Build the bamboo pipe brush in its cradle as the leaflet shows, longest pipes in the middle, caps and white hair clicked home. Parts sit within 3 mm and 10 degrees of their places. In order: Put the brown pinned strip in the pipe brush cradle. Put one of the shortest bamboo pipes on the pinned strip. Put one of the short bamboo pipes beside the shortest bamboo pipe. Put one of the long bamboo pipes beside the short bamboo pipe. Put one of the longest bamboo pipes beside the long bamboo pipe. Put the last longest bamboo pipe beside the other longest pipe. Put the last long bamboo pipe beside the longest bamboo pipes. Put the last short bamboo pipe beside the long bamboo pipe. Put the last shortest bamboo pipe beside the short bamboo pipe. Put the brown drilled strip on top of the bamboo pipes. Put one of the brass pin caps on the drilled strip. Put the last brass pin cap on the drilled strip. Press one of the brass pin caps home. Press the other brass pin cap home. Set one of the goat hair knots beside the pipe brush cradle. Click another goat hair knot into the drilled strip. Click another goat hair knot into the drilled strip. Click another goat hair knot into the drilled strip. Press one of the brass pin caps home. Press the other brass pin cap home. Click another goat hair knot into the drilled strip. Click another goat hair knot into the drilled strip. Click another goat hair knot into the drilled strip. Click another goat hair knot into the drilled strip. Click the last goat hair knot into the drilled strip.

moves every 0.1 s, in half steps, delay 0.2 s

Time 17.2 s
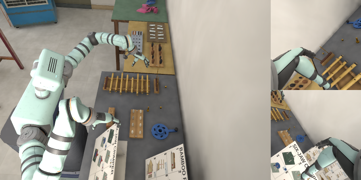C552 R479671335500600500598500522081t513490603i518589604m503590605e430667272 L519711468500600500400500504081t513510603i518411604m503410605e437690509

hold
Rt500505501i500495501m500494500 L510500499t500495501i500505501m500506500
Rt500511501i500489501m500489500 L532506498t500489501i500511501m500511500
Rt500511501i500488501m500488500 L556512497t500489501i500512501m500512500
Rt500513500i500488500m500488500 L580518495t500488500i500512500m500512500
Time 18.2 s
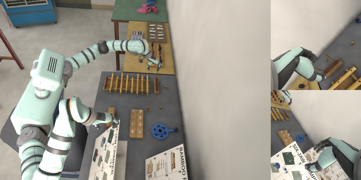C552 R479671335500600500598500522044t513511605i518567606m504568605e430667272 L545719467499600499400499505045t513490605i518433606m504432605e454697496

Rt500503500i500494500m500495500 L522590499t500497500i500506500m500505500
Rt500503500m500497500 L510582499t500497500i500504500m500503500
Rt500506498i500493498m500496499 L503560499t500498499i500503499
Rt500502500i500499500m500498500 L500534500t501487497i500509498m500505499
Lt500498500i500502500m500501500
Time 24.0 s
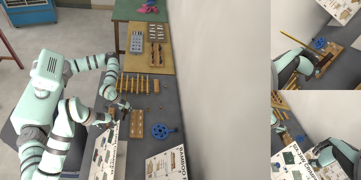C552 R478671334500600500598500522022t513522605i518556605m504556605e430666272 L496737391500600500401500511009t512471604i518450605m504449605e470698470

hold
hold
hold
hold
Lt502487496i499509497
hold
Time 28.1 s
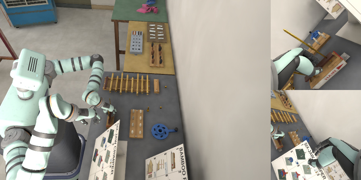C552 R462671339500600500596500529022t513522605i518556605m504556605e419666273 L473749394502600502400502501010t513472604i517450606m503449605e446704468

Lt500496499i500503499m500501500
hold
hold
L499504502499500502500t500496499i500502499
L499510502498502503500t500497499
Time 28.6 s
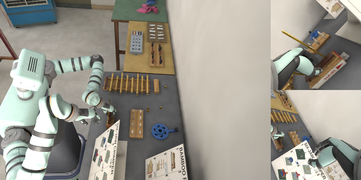C552 R462671339500600500596500529022t513522605i518556605m504556605e419666273 L473749394502600502400502501011t513473605i518450606m503449605e446704468

L499514502
L499514502499500502500t501495498i500503499
L497508501t501493498i499504499m500502499
L497500501499500502500t501490497i499506498
Lt501488496i499508497m500504498
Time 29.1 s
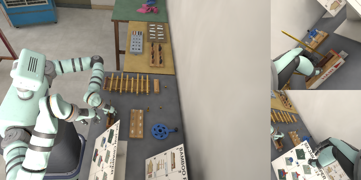C552 R462671339500600500596500529022t513522605i518556605m504556605e419666273 L473753394500600501400500502011t513473604i518450605m503449605e446707469

Lt501487496i500509497
Lt501489497i500507498
Lt500496499i500503499m500501500
Lt500501500i500499500m500499500
Lt500501500i500498500m500498500
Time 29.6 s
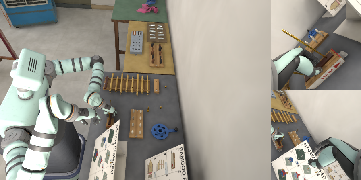C552 R462671339500600500596500529022t513522605i518556605m504556605e419666273 L473753394499600500400499502010t513472604i518450605m503449605e446707469

Lt500502500i500497500m500498500
Lt500502500i500497500m500497500
hold
Lt500502500i499497500
hold
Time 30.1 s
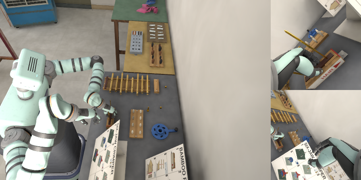C552 R462671339500600500596500529022t513522605i518556605m504556605e419666273 L473753394499600500400499502015t512475604i518447605m503446605e446707469

L497480501
L497458501
L499432502
L499414502i501500500
L497402501e498442496
L499398502e495442497
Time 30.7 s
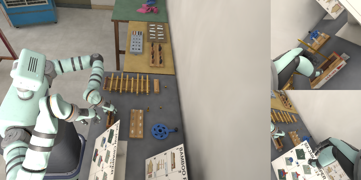C552 R462671339500600500596500529022t513522605i518556605m504556605e419666273 L473745394499600500400499502019t512476604i517445605m503445605e446701469

L504404516e488446509
L511414535e482460522
L523444559
L533480581
L537502593
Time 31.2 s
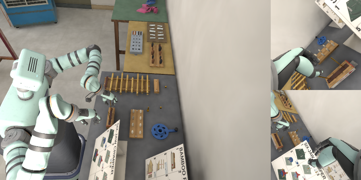C552 R462671339500600500596500529022t513522605i518556605m504556605e419666273 L475720397499600500400499502019t512476604i518445605m503445605e443686472

L538512596
L535522592501500498500
L532532585
L532540583
L530544584499500497500
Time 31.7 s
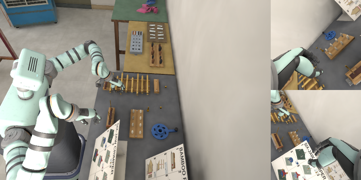C552 R462671339500600500596500529022t513522605i518556605m504556605e419666273 L484719419499600500400499502019t512476604i518445605m503445605e434693489

L529544583e463546538
L530544582500500496500
L530544582
L530544582
L530544582
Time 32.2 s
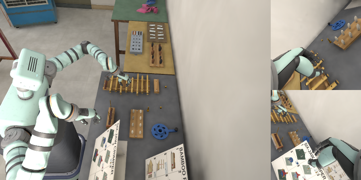C552 R462671339500600500596500529022t513522605i518556605m504556605e419666273 L495733444501600500400501503019t512476604i518445605m503445605e423704501

L530544582499500497500
L527542578
L524538571500500496500
L519530556
L514520539
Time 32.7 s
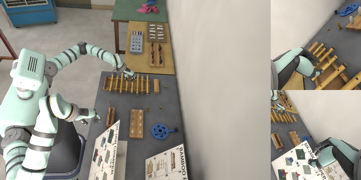C552 R462671339500600500596500529022t513522605i518556605m504556605e419666273 L504746466502600499400502503019t512476604i518445605m503445605e416710507

L506508520
hold
hold
hold
hold
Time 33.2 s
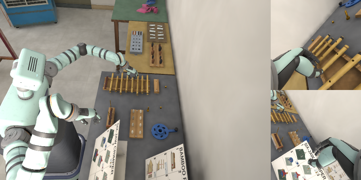C552 R462671339500600500596500529022t513522605i518556605m504556605e419666273 L507751476504600500400504503019t512476604i518445605m503445605e414712507

L498496496
hold
L498496496
hold
hold
L501514498
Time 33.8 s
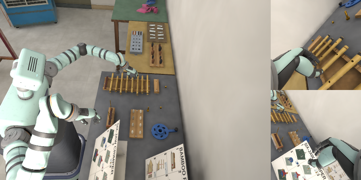C552 R462671339500600500596500529022t513522605i518556605m504556605e419666273 L507751475504600500400504503019t512476604i518445605m503445605e414712507

L503530499
L503534499
L500528500
L498514499
hold
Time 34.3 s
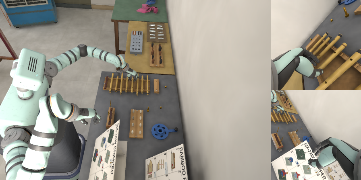C552 R462671339500600500596500529022t513522605i518556605m504556605e419666273 L508757475504600500400504503019t512476604i518445605m503445605e415715506

hold
Lt501498500i500502500m500502500
L498498499t501496500i500504500m500505500
Lt500496500
Lt500498500i500502500m500501500
Lt501492498i500505499m500502499
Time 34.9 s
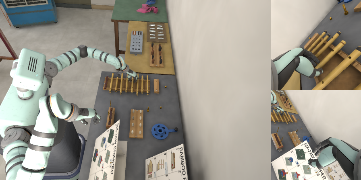C552 R462671339500600500596500529022t513522605i518556605m504556605e419666273 L508759475504600500400504503015t513475604i518447605m503447605e415716506

Lt502480492i499512495m501506497
L498492499t503472486i499518492m501510495
L498468499t503475488i499516493m501509496
R499498502502500501500 L498442496t503477489m500509496
R508504517512506503500 L494420487489498503500t503478490
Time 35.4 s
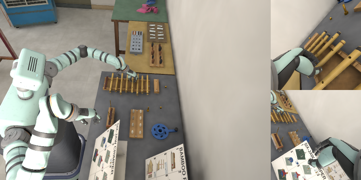C552 R462671339500600500596500529022t513522605i518556605m504556605e419666273 L508759475504600500400504503008t513470603i518450605m504449605e415716506

R522512537525512506500 L493406477478496505500t502479491i498514494
R534518556536516510500 L492410463463494508500t502482492i498513495m500508497
R540524569545518514500 L492418453450494509500t502484494i499511496m500507498
R544526574550520514500 L490426447446492512500t502485494i500510496m500506498
R544526574551522512500 L490430444443492512500t501487495m501505498
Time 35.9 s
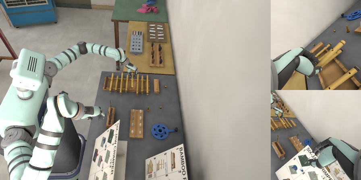C552 R467673347496598517598501521022t513522605i518556605m504556605e423668275 L507738470501599483400501500007t513470603i518450605m503450604e416708506

R541526574551522512500 L488436443443492512500t501488496i499508497
R541526574551522512500 L485442444443492512500t500489496m501504498
R543528576551522512500 L486452442444492510500
R542530577551520512500 L488460443444492510500t501487495i500508497
R542530577551522512500 L489466442442492511500t501484494i500510496m500505497
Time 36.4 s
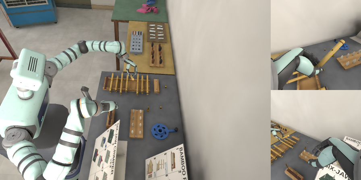C552 R480681369491579560600508503022t513522605i518556605m504556605e433677280 L504720453493577436401488495008t513471604i518450605m504450605e417706506

R540530576551522512500 L487472441442490511500t502482493i500512495m500506497
R540530576551522512500 L485476440443490512500t502481492m500507497
R539528578551522512500 L485478440444492510500t502480492i499513495
R537528581547520512500 L485480440444492510500
R530526582539516510500 L487482441446492512500m500508497
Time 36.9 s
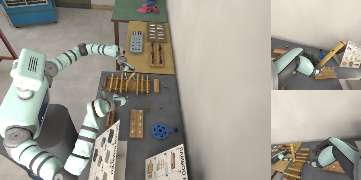C552 R492688391499543590597522490022t513522605i518556605m504556605e444691289 L501710436494533406403474497008t513470604i518450604m504450604e416713506

R519518568525510506500 L488484451455494508500t502481492m500507497
R507508549512506503500 L490488466469496505500t502482493i499511495
R499502525 L493492481485498502500t502484494i499510496m500506498
Lt501485495
L496496495498500499500t501486495i499509497m500505498
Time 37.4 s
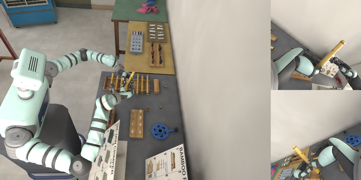C552 R500694411508516598593533487022t513522605i518556605m504556605e451703305 L499705423499490401406466504008t513470604i518450605m504450605e416723504

hold
Lt501487495i499508497
R498496499 Lt501488496
hold
R499500506
